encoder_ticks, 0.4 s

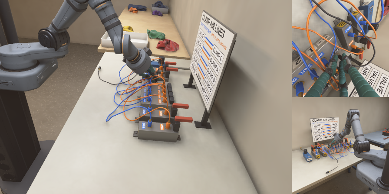R joints -32 52 33 113 67 46 -110, 674 101 901, 53 47 -71, -29 88 37, 17. Torso joints 685. Base. Camera 602 -795 1362, 3 84 -54, 100 2 10
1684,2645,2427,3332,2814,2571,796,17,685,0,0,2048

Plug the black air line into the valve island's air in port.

1677,2652,2440,3332,2830,2568,777,0,685,0,0,2048
